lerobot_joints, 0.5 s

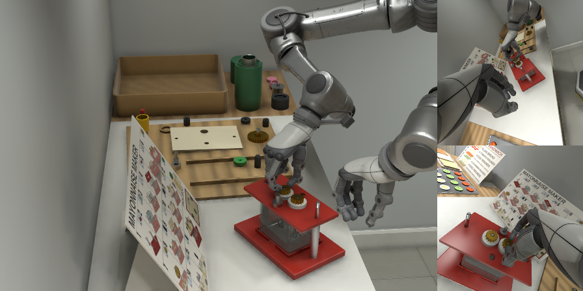R joints 54 59 -75 127 21 -71 93, 605 -160 139, 12 11 -99, 99 0 12, 7, tips 17 35 122, 18 68 124, 7 48 67, -11 47 60. L joints 61 45 -39 98 94 -80 -29, 652 116 249, 0 0 -100, -6 100 0, 14, tips 16 -35 134, 25 -66 135, 6 -66 135, -11 -66 131. Torso joints 812. Base. Camera 1401 765 925, -49 -72 -49, -83 56 0
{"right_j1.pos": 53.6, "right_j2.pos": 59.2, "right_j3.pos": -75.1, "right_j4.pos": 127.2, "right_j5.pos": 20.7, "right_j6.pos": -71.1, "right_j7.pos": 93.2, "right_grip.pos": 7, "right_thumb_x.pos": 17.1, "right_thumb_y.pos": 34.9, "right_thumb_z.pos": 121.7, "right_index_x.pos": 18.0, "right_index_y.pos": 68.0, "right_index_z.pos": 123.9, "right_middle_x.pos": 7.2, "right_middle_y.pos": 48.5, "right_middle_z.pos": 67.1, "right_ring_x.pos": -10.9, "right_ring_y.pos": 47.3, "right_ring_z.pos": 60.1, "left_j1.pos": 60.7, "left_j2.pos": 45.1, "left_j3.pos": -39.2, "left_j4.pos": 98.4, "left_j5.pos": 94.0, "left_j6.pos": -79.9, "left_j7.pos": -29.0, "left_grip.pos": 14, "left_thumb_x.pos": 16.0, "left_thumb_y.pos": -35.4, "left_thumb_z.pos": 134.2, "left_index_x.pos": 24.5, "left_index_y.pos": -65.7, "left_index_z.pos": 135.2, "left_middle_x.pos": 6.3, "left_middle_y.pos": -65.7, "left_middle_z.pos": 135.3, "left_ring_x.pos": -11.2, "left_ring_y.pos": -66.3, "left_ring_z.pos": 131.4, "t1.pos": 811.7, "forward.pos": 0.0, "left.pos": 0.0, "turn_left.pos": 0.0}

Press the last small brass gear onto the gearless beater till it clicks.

{"right_j1.pos": 52.7, "right_j2.pos": 58.5, "right_j3.pos": -75.5, "right_j4.pos": 125.9, "right_j5.pos": 20.0, "right_j6.pos": -70.3, "right_j7.pos": 93.1, "right_grip.pos": 0, "right_thumb_x.pos": 20.7, "right_thumb_y.pos": 63.9, "right_thumb_z.pos": 108.3, "right_index_x.pos": 25.1, "right_index_y.pos": 37.8, "right_index_z.pos": 105.0, "right_middle_x.pos": 7.2, "right_middle_y.pos": 48.4, "right_middle_z.pos": 67.2, "right_ring_x.pos": -10.9, "right_ring_y.pos": 47.2, "right_ring_z.pos": 60.2, "left_j1.pos": 60.9, "left_j2.pos": 44.9, "left_j3.pos": -39.3, "left_j4.pos": 97.7, "left_j5.pos": 94.1, "left_j6.pos": -80.0, "left_j7.pos": -29.3, "left_grip.pos": 14, "left_thumb_x.pos": 15.8, "left_thumb_y.pos": -35.8, "left_thumb_z.pos": 134.3, "left_index_x.pos": 24.7, "left_index_y.pos": -65.8, "left_index_z.pos": 135.0, "left_middle_x.pos": 6.3, "left_middle_y.pos": -65.5, "left_middle_z.pos": 135.4, "left_ring_x.pos": -11.3, "left_ring_y.pos": -66.2, "left_ring_z.pos": 131.4, "t1.pos": 810.8, "forward.pos": 0.0, "left.pos": 0.0, "turn_left.pos": 0.0}
